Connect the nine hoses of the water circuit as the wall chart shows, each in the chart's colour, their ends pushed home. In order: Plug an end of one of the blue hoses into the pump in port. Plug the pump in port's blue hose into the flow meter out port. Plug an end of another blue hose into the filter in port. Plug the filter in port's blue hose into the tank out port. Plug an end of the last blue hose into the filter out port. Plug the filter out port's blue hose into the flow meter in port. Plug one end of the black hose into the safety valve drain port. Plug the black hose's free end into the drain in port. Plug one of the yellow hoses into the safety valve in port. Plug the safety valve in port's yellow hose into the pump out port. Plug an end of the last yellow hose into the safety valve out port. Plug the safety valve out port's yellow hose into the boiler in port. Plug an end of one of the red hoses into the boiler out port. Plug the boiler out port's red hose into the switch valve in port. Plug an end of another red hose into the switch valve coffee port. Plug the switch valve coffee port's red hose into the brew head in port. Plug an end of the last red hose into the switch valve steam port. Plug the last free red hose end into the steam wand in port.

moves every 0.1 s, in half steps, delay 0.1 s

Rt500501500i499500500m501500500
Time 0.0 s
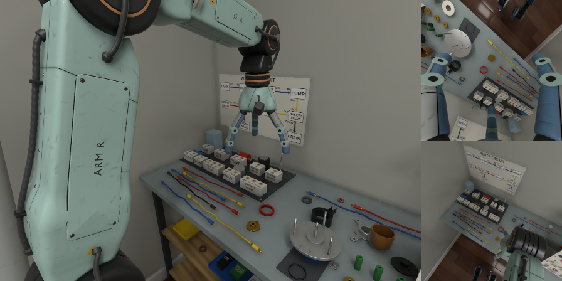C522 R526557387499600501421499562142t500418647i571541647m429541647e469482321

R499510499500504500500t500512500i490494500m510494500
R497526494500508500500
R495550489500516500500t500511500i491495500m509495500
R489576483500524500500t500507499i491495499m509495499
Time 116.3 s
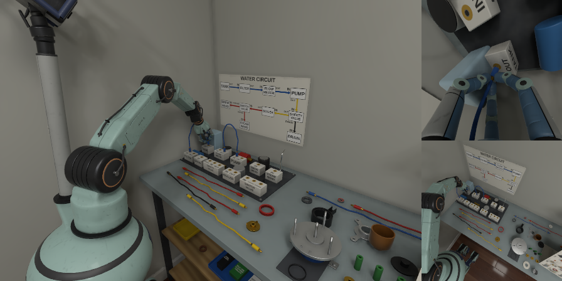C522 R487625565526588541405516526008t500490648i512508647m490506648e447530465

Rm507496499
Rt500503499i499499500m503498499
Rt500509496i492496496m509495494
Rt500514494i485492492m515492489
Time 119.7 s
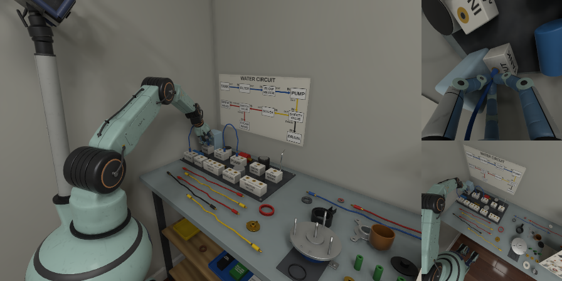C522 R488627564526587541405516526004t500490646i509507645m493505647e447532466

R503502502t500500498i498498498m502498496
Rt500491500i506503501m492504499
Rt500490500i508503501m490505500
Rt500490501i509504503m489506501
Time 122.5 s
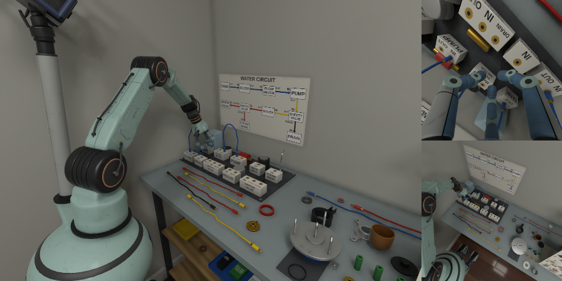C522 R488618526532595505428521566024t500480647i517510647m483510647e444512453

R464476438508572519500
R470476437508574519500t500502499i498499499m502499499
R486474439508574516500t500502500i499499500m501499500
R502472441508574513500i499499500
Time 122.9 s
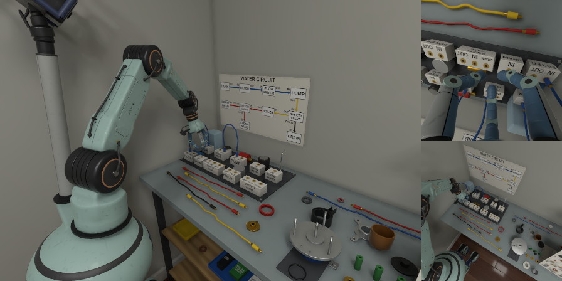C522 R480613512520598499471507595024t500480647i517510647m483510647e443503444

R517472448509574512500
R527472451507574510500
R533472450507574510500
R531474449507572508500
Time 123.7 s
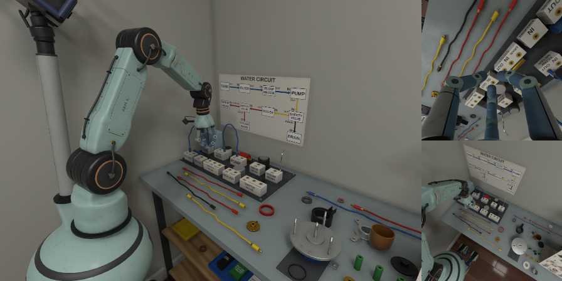C522 R489601490502600500571499571021t500482647i516509647m484509647e446493428

R507496490502516501500
hold
hold
hold
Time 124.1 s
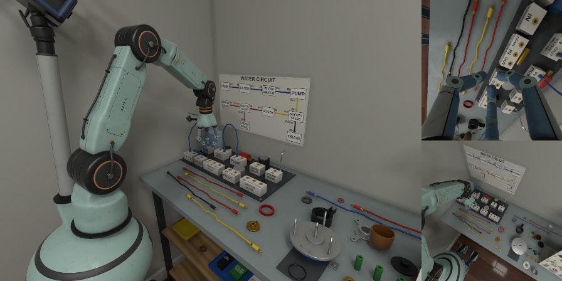C522 R491599487500600500581500559021t500482647i516509647m484509647e446492425

B500499500
B500496500
B500492500
B500487500
B500483500
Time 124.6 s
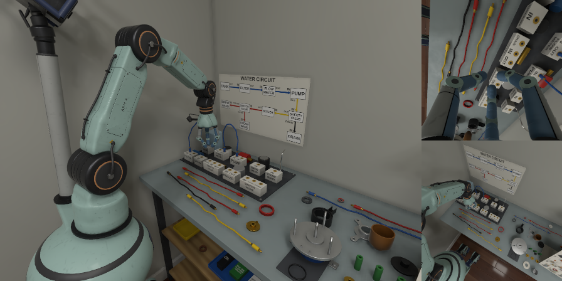C522 R492599486500600500581500559021t500482647i516509647m484509647e447492424

B500479501
B501476501
B501472501
B500469500
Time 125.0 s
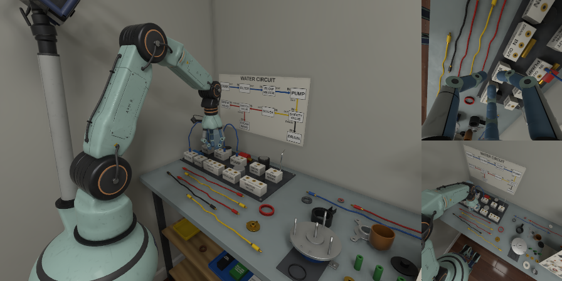C522 R497599480500600500581500559021t500482647i516509647m484509647e453492418

B500467500
B501465501
B501464501
B500463501
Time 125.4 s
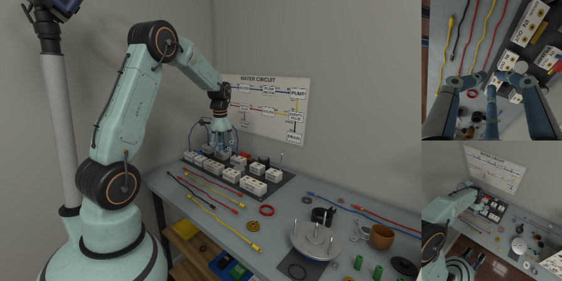C522 R507599469500600500581500559021t500482647i516509647m484509647e463492408

B500462501
B500462501
B501463500
B501464500
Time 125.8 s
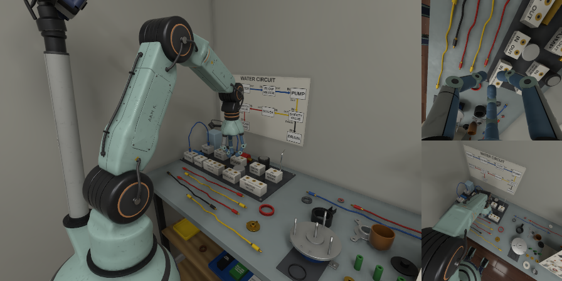C522 R518599457500600500580500559021t500482647i516509647m484509647e474492396

B501465501
B500467501
B500470501
B500473500
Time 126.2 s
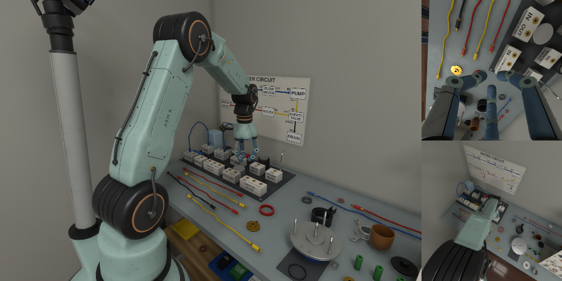C522 R529599446500600500580500560021t500482647i516509647m484509647e485492385

B500476500
B500480500
B501484501
B501488501
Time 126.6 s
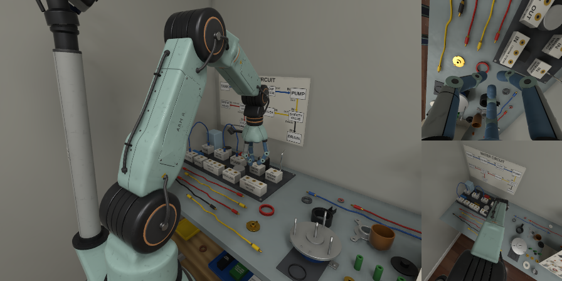C522 R536599439500600500580500560021t500482647i516509647m484509647e492492377

B500492500
hold
hold
hold
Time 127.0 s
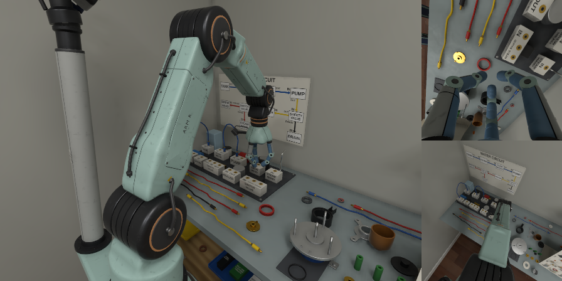C522 R538599436500600500580500560021t500482647i516509647m484509647e494492374

hold
hold
hold
hold
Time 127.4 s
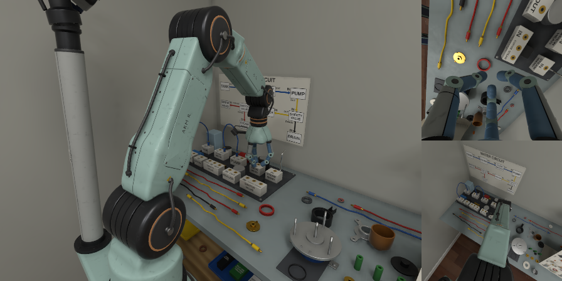C522 R538599436500600500580500560021t500482647i516509647m484509647e494492374

R514502501500512500500
R533506503500528500500
R559512505500548500500
R582516508500566500500
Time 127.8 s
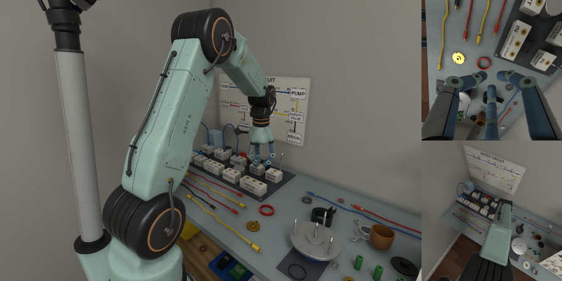C522 R541600436500600500586500552021t500482647i516509647m484509647e496493375

R597518509501578498500
R599518509502580497500
R602518508502582497500
R602522505502582497500
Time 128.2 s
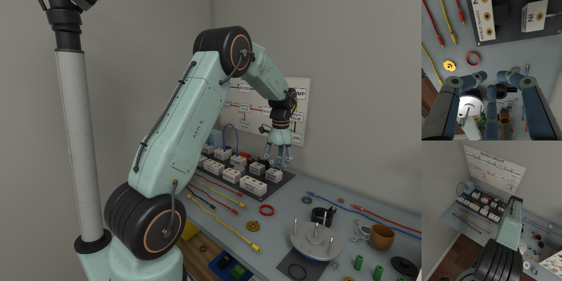C522 R561603438500600501600500500021t500482647i516509647m484509647e507502380

R599532503502582497500
R594542499502580497500
R591554497502580497500
R588564494503580500500
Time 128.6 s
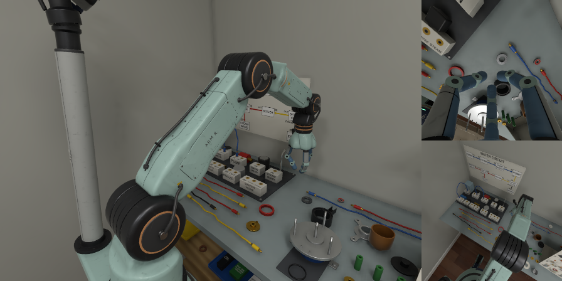C522 R582610439501600501581499442021t500482647i516509647m484509647e520515385

R582566492503578500500
R576564493504574498500
R558548494502554497500
R536530495502534497500
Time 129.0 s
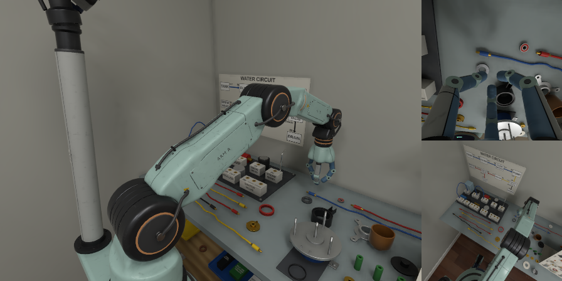C522 R600624437501600501536501407021t500482647i516509647m484509647e532534387

R517514498501518498500
hold
hold
hold
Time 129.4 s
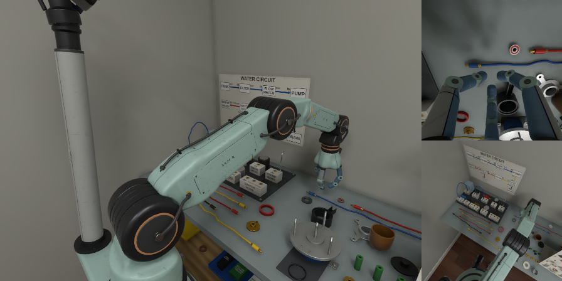C522 R605628436502600502520501402021t500482647i516509647m484509647e535541387

hold
R500506500500514500500
R503512500500532500500
R504518498500552500500
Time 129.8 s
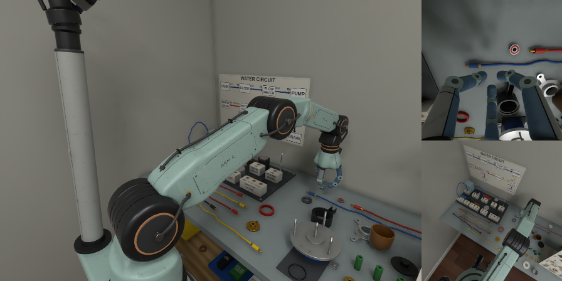C522 R605628436502600502516501401021t500482647i516509647m484509647e535541387

R504522498502566501500
R504524498502572501500
R506526499502572501500
R506524499500568500500
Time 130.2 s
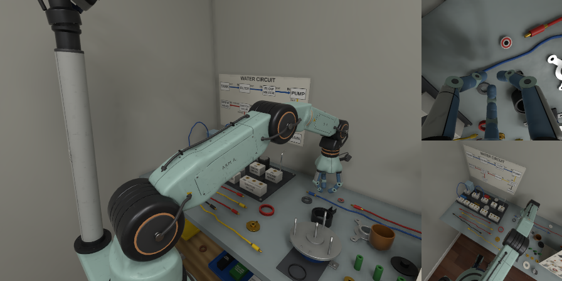C522 R606633436502600501470502404021t500482647i516509647m484509647e536545387

R504528498499562502500
R502532497500542500500
R501536498500520500500
R500530500
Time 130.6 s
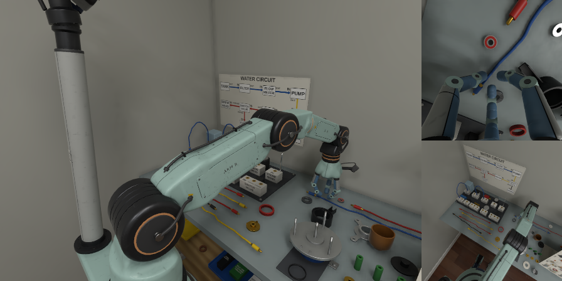C522 R607639435501600500433501426021t500482647i516509647m484509647e538550388

R500522500
R500512500
hold
hold
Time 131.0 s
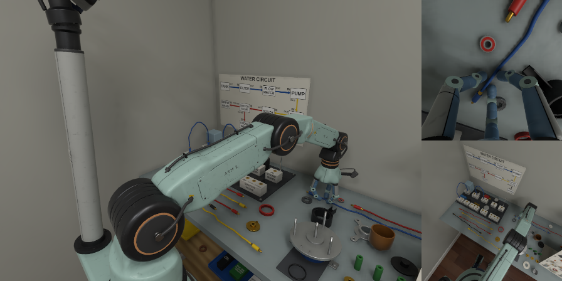C522 R607644435501600500431501428021t500482647i516509647m484509647e538553388

Rt500506500i495497500m504498500
hold
Rt500506500m504497500
R500504500t500506500i495497500m504497500
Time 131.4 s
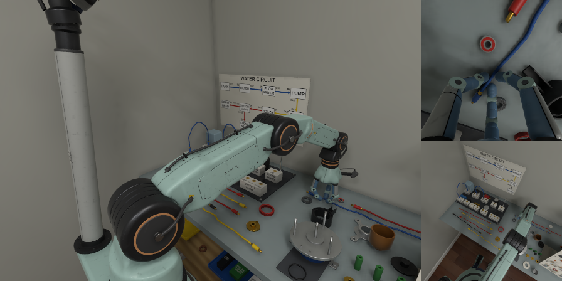C522 R607644435501600500431501428013t500487647i513507647m487508647e538553388

Rt500506500i495497500m504497500
Rt500506499i495497499m505497499
Rt500508499i493496499m506497499
Rt500503498i495496498m507496499
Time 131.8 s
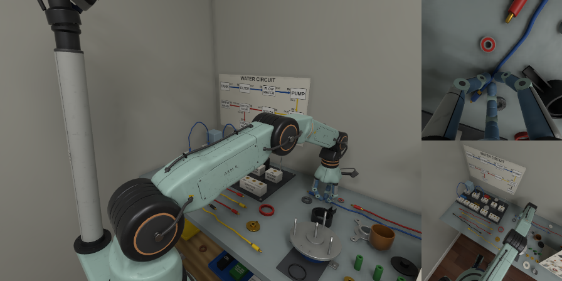C522 R607643435502600500431501428009t500489648i511507648m488507648e538553388

Rt500508496i492495495m507496496
Rt500517491i481488488m518489489
Rt500525486i472484480m527485480
Rt500526484i470482477m529483478
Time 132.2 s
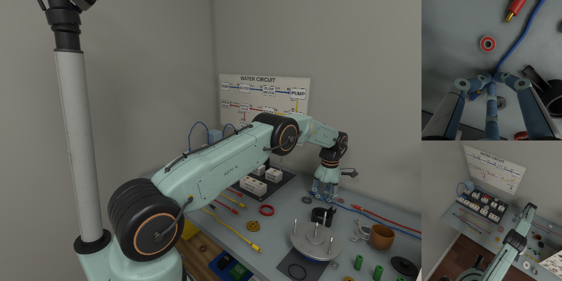C522 R607644435501600500431501428006t500491648i510507648m490506648e538553388

R500496500
R500476500
R500454500
R500438500
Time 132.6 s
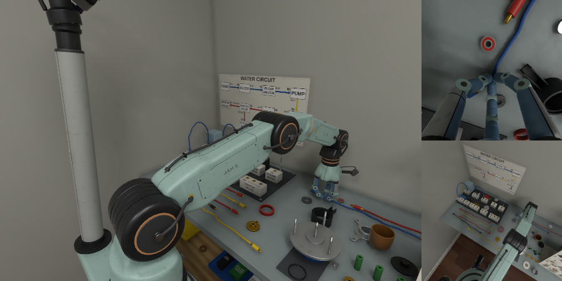C522 R607640435501600500431501427004t500492647i510507648m491506647e538551388

R500440500
R500452500
R500470500
R500488500
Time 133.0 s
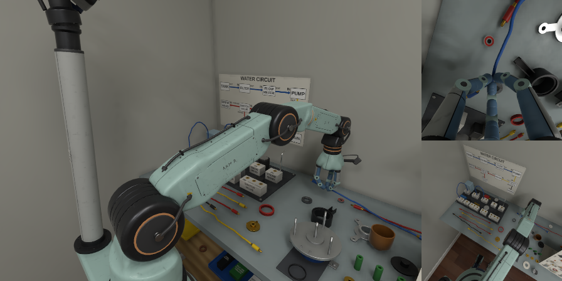C522 R607629435501600500431501427004t500492647i510507648m491506647e537545387

hold
hold
R493482502504500505500
R485458506509500512500
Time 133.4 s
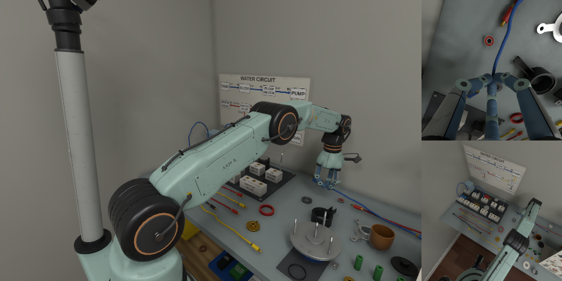C522 R607628436501600500431501427004t500493647i510507648m491506647e536544387

R473424512515498519500
R462400516521494529500
R450384522526492532500
R442386526526492532500
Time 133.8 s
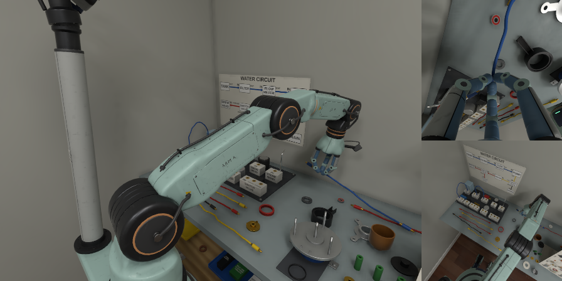C522 R600610439484598513433499425004t500493647i510507648m491506647e537540384

R434386530524490528500
R426392531522490527500
R420390529518488526500
R419392523514486524500
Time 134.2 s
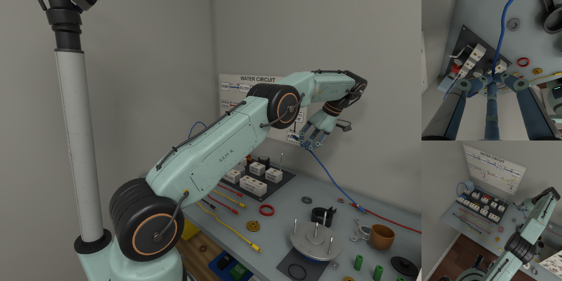C522 R584585446464589527439499421004t500493647i509507648m491506647e534532382

R419392516512484517500
R415392505507482513500
R411400494504478508500
R410414486502474507500
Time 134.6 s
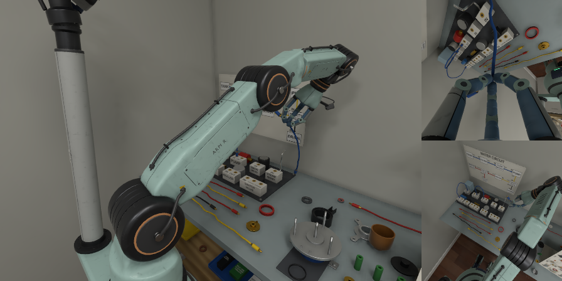C522 R566561448451583528449499414004t500493647i509507648m491506647e527521381

R403436468501464506500
R398462452500454503500
R400480443500444500500
R408492442501438496500
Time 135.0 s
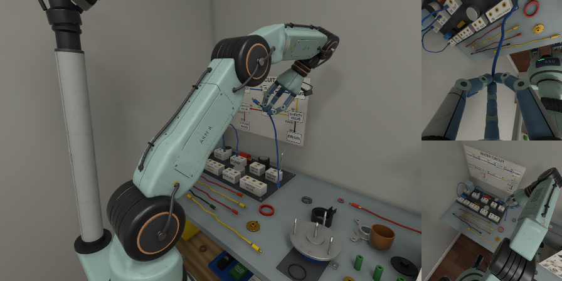C522 R545549440443581514476500403004t500493647i509507648m491506647e515506377

R422502450502432491500
R436508455503428490500
R445514460503422490500
R453514466502420491500
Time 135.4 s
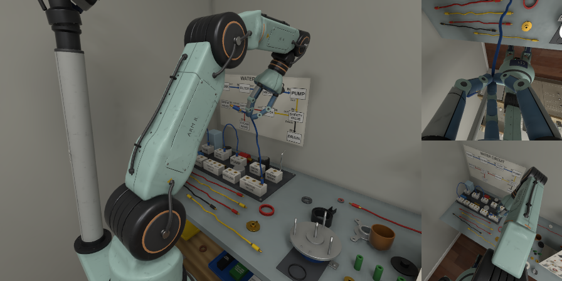C522 R529550429449585488527502404004t500493647i509507648m491506647e502495374

R458512470499416494500
R467510477498418496500
R478506486498416496500
R489500494498418496500
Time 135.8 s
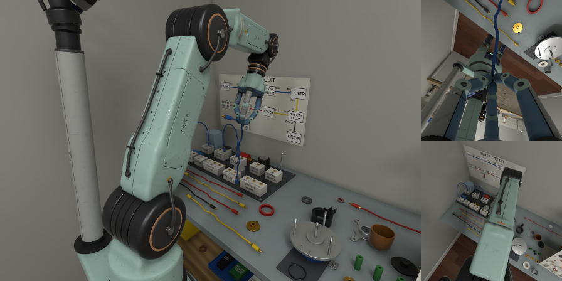C522 R521553422469587462578500437004t500493647i509507648m491506647e493491374

R498496499496418499500
R503496502492420501500
R505496504490420503500
R508494506492422501500
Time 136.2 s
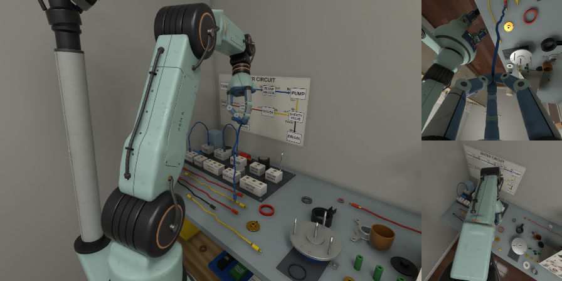C522 R521552422498585448600498494004t500493647i509507648m491506647e487490375

R511492509496422499500
R514492511497420498500
R517490511495422496500
R517492511492430497500
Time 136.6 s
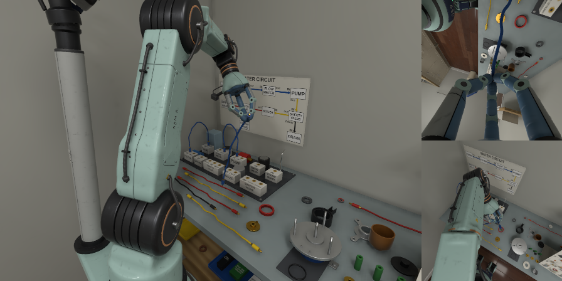C522 R525551424529583453586498551004t500493647i509507648m491506647e481487371

R513494510494446498500
R508496506496464499500
R505498504497482500500
R502500501498496499500
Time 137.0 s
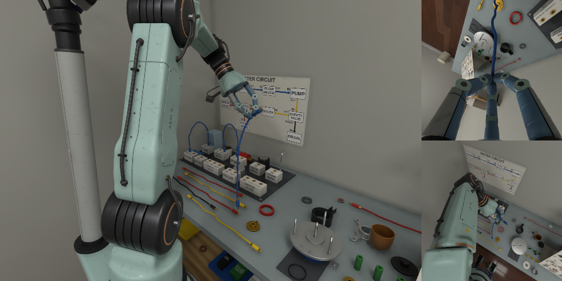C522 R528549426546581464562500578004t500493647i509507648m491506647e478484365

hold
hold
hold
B500501500
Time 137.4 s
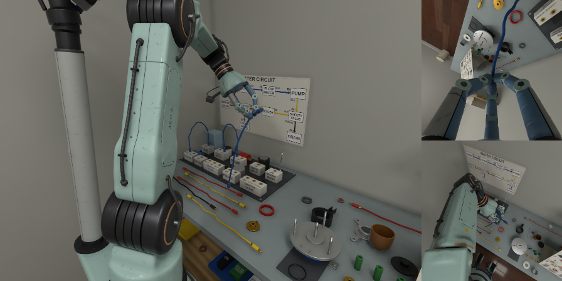C522 R528549426547581464562500579004t500493647i509507648m491506647e478484365

B500505500
B500510500
B500515500
B500519500
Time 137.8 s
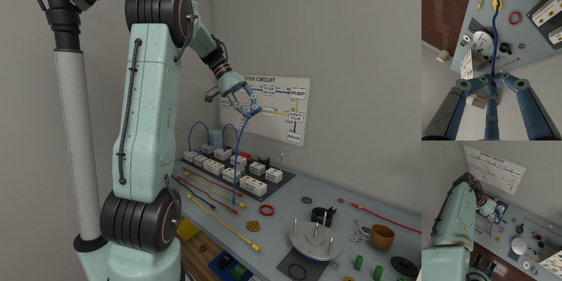C522 R526549428546581464562500579004t500493647i509507648m491506647e476484367

B500523500
B500527501
B499530501
B499533500
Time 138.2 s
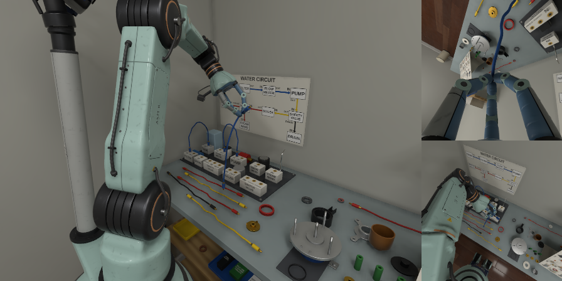C522 R519549436546581464562500579004t500493647i509507648m491506647e470484374

B500535500
B500536501
B500537501
B499537500
